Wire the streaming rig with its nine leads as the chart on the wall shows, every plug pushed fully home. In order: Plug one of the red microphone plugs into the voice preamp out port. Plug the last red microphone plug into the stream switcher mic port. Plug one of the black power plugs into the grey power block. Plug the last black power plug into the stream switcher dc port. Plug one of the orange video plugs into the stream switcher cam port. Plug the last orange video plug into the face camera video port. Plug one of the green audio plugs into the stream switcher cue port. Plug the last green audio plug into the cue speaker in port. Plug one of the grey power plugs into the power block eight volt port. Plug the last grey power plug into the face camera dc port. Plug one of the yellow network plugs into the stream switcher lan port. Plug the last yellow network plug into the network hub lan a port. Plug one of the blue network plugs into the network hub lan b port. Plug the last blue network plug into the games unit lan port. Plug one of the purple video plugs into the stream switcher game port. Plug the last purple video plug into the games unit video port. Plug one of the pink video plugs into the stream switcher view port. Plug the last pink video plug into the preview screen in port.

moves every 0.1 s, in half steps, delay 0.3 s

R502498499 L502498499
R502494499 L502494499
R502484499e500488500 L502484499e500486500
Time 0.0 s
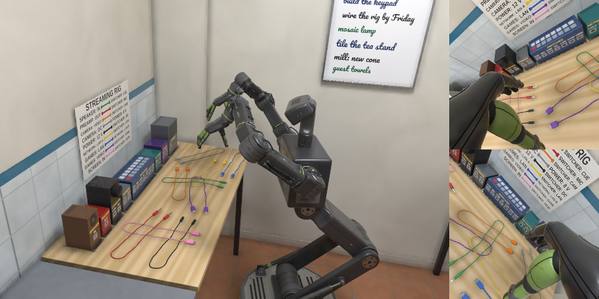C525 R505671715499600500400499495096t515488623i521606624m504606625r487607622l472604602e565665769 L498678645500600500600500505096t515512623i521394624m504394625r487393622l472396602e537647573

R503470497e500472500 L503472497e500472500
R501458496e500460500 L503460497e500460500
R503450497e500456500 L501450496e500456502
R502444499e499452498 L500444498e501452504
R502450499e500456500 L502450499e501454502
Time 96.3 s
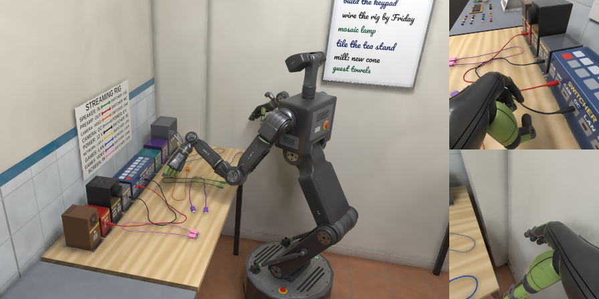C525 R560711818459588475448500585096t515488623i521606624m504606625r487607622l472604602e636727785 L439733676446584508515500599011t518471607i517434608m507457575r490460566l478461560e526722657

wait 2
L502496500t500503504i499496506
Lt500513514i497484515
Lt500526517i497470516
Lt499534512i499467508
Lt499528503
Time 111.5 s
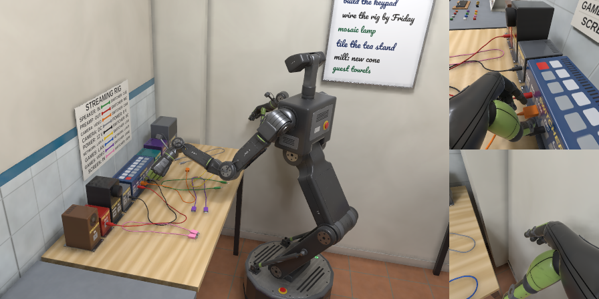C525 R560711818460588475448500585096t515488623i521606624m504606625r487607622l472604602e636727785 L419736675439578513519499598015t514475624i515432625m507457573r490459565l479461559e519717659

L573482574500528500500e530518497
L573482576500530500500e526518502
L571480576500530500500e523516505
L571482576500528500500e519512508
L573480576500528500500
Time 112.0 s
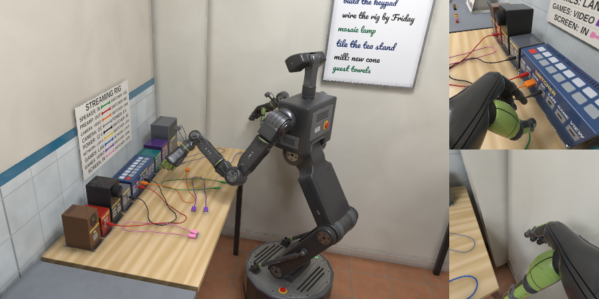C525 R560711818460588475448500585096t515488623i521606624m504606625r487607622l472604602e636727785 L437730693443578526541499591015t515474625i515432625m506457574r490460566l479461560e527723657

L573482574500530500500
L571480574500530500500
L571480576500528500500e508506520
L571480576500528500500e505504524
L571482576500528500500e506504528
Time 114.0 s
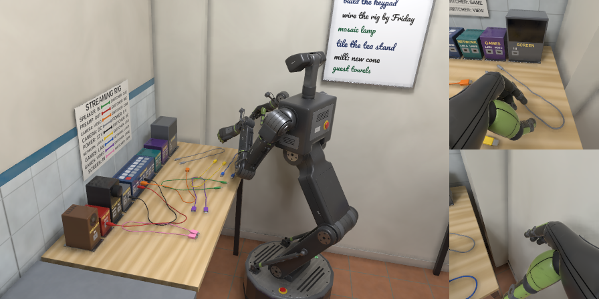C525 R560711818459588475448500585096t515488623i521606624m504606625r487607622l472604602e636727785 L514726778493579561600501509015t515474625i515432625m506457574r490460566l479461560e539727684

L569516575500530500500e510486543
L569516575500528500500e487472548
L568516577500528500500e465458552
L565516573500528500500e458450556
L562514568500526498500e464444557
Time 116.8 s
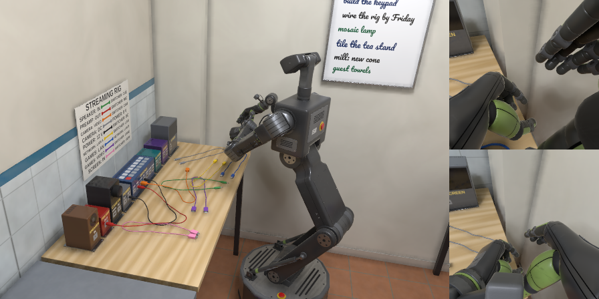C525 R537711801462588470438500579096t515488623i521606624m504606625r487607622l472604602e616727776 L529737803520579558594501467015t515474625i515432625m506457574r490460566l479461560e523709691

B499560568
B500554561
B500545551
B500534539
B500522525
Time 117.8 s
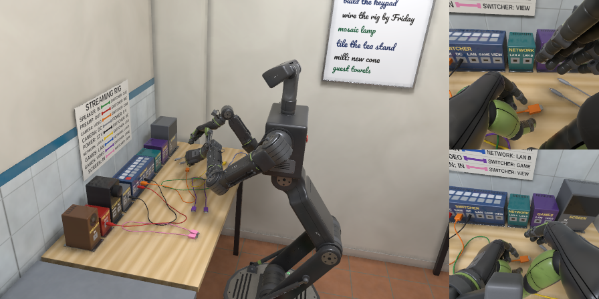C525 R478710722477588459413500550096t515488623i521606624m504606625r487607622l472604602e561727730 L470737721496578562600501505015t515474625i515432625m506457574r490460566l479461560e506709617

hold
hold
hold
hold
hold
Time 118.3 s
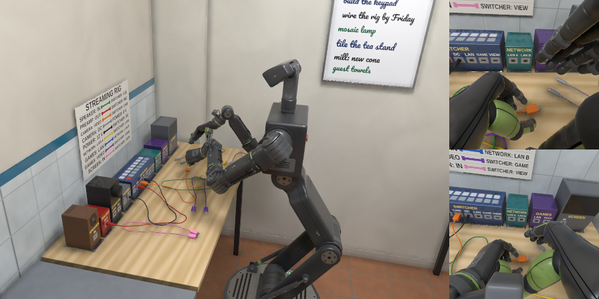C525 R479711723477588459413500550096t515488623i521606624m504606625r487607622l472604602e561727730 L470737722496579562600501504015t515474625i515432625m506457574r490460566l479461560e506709617

L494510501t500502500i500498500e491490502
L485522505500502500500e485480505
L477532509500504498500e482476508
L477536511500504498500e485476513
L477538511e490478516
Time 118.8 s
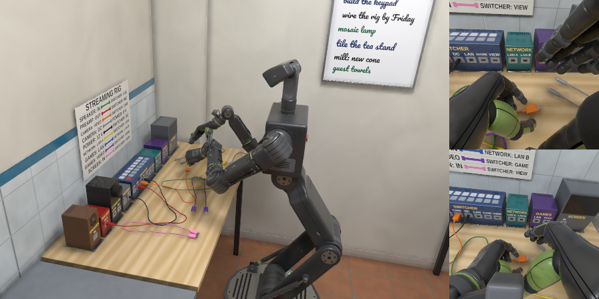C525 R479711723476588458413500550096t515488623i521606624m504606625r487607622l472604602e561727730 L470738723496579562600501504016t515475625i515431625m506457574r490460566l479461560e506708618

L479534510500504500500e494480519
L484534507e500490516
L489528504e505498513
L496526499
L500522498
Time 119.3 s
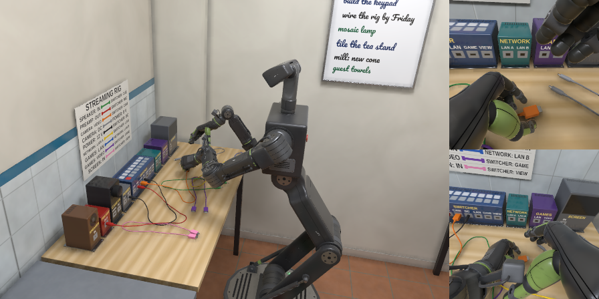C525 R479711723476588458413500550096t515488623i521606624m504606625r487607622l472604602e561727730 L464748726499579561600500501018t515476625i515430625m506457575r490460566l479461560e502702621

L502512499
L503508497
Lt498501500
hold
Lt498495500i499504500
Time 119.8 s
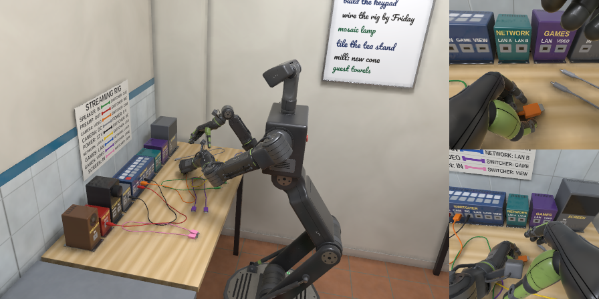C525 R479710723476588459413500550096t515488623i521606624m504606625r487607622l472604602e561727730 L462754727499579562600500500018t516476625i515430625m506457575r490460566l479461560e504703623

hold
L502510499i500505500
L502512499t499494500i500506500
Lt498494500i500506500
Li500507499
Lt498493499i500508499
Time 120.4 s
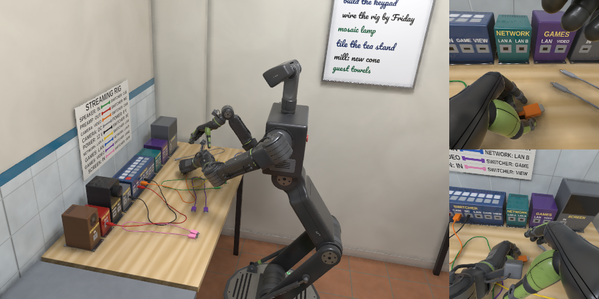C525 R479711723476588458413500550096t515488623i521606624m504606625r487607622l472604602e561727730 L462754727499579562600501500014t517473625i515431626m506457574r490460566l479461560e504703623

L505512497t498493499i500508499
Lt498494498i500506498
L505510497t500484494i502517494m500500498r500500498l500500498
L505500497t501474489i504526489m500500497r500500497l501500497
L505488497t501472488i504529488
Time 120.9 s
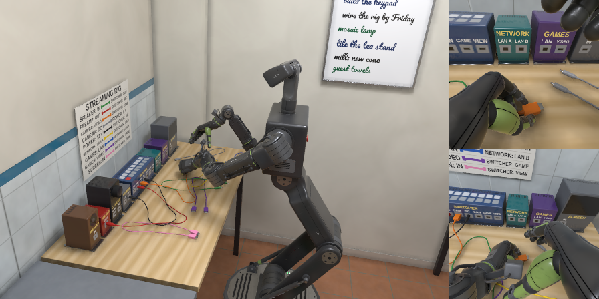C525 R479711723476588459413500550096t515488623i521606624m504606625r487607622l472604602e561727730 L462754727499578562600501500007t517468625i516435626m506457574r490460566l479461560e504703623

L503474497m500500497r500500497l501499497
L500462498t501481493i502522492m500500497r500500497
L501464496t503489496i498514495m500500497r500500497l500500498e484480496
L503472497m501500497r500500497l500500498e484478498
Lt505487496i501513496m500500497l500500498
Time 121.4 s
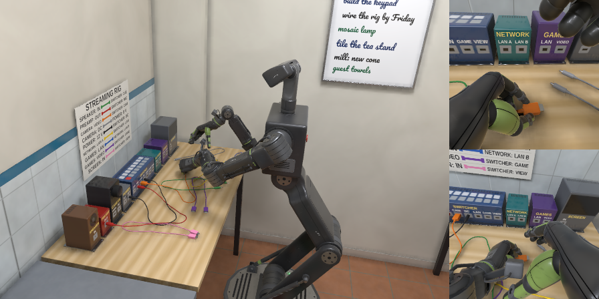C525 R478711724477588458413500550096t515488623i521606624m504606625r487607622l472604602e561727730 L462752727499579561600500500004t515465624i520436626m506457571r490460563l479461557e503702623

Lt503486496m500500497r500499497l500499498
L500496498
Lt501486496m500500497l500499498
Lt500486496m500499498r499499499
hold
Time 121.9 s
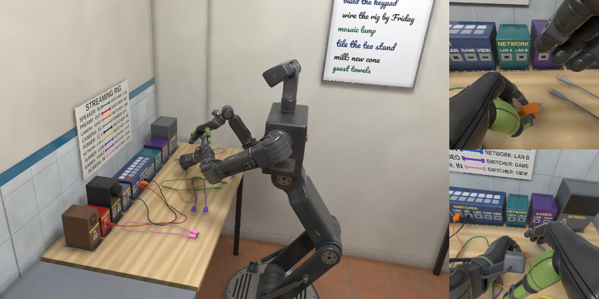C525 R479711723476588458413500550096t515488623i521606624m504606625r487607622l472604602e561727730 L462747726499579561600500501006t517467624i515437625m506457566r491460559l479460553e500699622

L500488498
L501472496m500499499r500499499l500499499
L496460481500496500500e479480483
L488458454500488500500e473480467
L479462430500480500500t501485495i502514496r500499500e474488451
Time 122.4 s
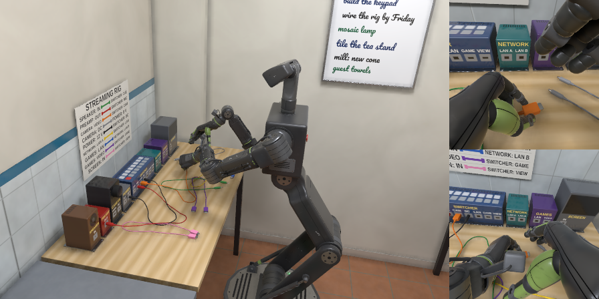C525 R479711723477588458413500550096t515488623i521606624m504606625r487607622l472604602e561727730 L462746726500579561600500501006t517467625i515437625m506456564r490459557l478459551e500699622

L472466416500474498500t501482494i503517495e481496442
L468468406500472498500t501479492i503519493e483498441
L469470403498470500500t502477491i504522491e485498439
L470470401498470500500t502475490i504525490e489498440
L469470403498470500500t502472488i505527488e491494442
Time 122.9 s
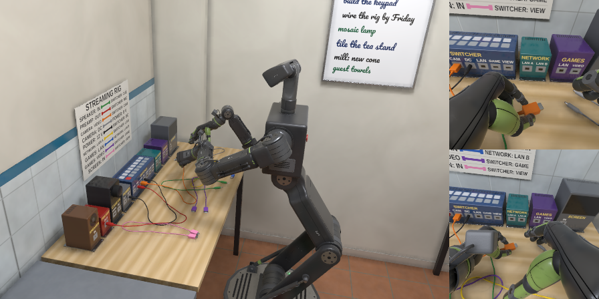C525 R479711723477588458413500550096t515488623i521606624m504606625r487607622l472604602e561727730 L457736713491579561599500514006t517467624i515436625m506455563r490457556l478458551e494695611

L467470402500470500500i505527489e492492445
L467470402500470500500e494492445
L467472402498470500500e496490448
L467474402498470500500e498490448
L468480400500470498500e502492449
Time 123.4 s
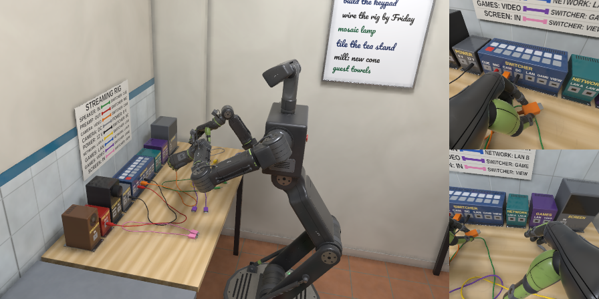C525 R479711723476588458413500550096t515488623i521606624m504606625r487607622l472604602e561727730 L448728688476579556592500540005t517466624i516437625m506455563r490457556l478458551e491694595

L468490400500470498500e505496450
L468502400498468500500t502480493i503521493e508498455
L467514402498468500500t500488496i501513496r500499499e510502457
L467520404500470500500e512502458
L467522404498470500500e513504460
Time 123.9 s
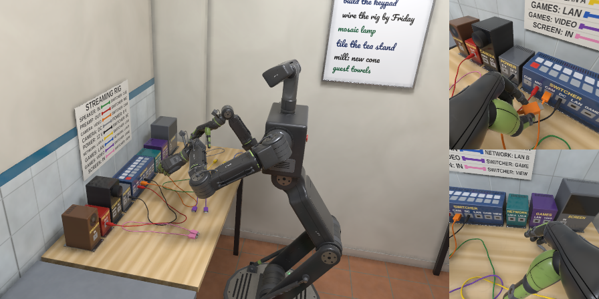C525 R479711723476588458413500550096t515488623i521606624m504606625r487607622l472604602e561727730 L439723661462580547577499564005t517466624i516436625m506455563r490457556l478458551e491692580

L467520404498470500500e514502464
L467524402500470500500e514502466
L469524404500470500500e513502470
L467524404498470500500e510502476
L466522408499470498500e508500481
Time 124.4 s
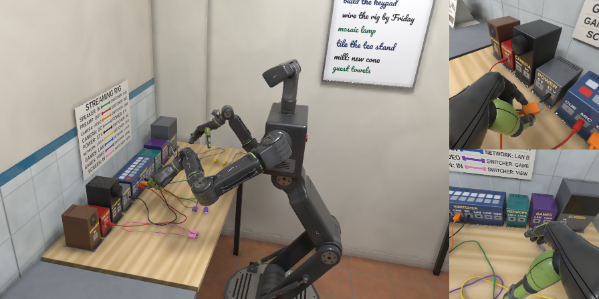C525 R479711723476588459413500550096t515488623i521606624m504606625r487607622l472604602e561727730 L429728635451580533556500583006t517467624i515436625m506455563r490456555l478458550e495693569

L465524410500470498500e508500485
L464526424500474500500t500486496i502515495e503500495
L462530442500480500500t500487496i502514496
L463530467500488500500t501484495i503516495
L469528491t501481494i503518494
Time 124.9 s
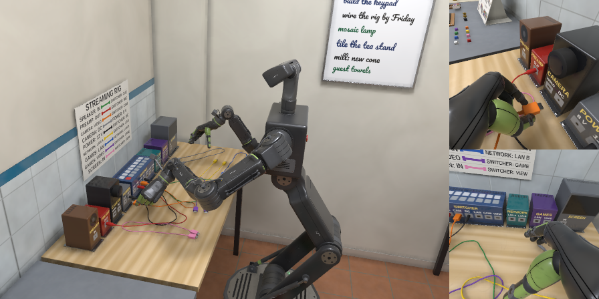C525 R478710723476588459413500550096t515488623i521606624m504606625r487607622l472604602e561727730 L419735609445581519531499595006t517467624i515436625m506455563r490456555l478458550e498693562

L481520504t502478492i504521492
Lt502476491i504524491
L500498500t501478492i503522492
Lt500487496i501514496
Li502513496
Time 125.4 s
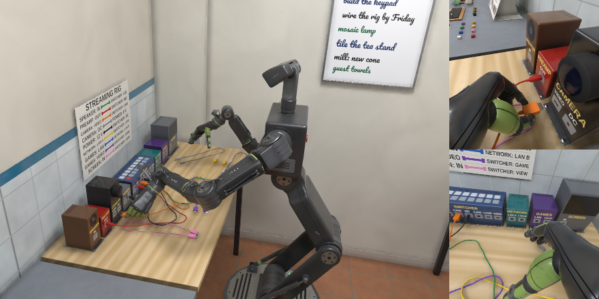C525 R478711723477588459413500550096t515488623i521606624m504606625r487607622l472604602e561727730 L410743601443581513522499598006t517467624i515436625m506455563r490456555l478458550e497694566

hold
Lt500487496
hold
hold
hold
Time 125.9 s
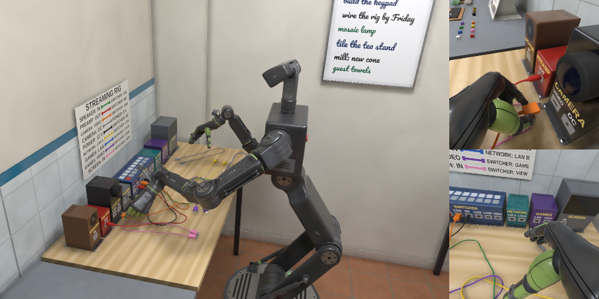C525 R478711723477588459413500550096t515488623i521606624m504606625r487607622l472604602e561727730 L410743601443581513522499598006t517467624i515436626m506455563r490456555l478458550e497694566

hold
hold
L502498500
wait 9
L493498503497502503500
L487500505492504506500
L482500506492506508500
L484500507494506507500
L485500503
L487498501500500502500
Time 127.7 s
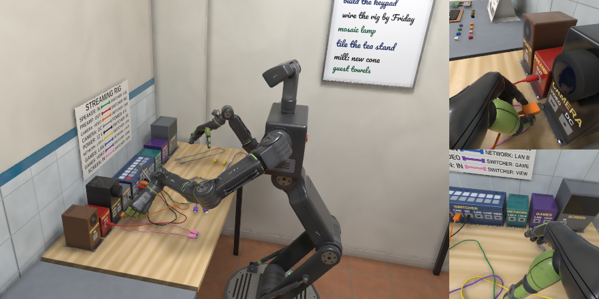C525 R479711723476588459413500550096t515488623i521606624m504606625r487607622l472604602e561727730 L408744601441580512523502597006t517467624i515436625m506455563r490456555l478458550e496695568

L489496504500498502500
L489496504502496500500
L493496503
L498494501
L500498500t500485495i503517494
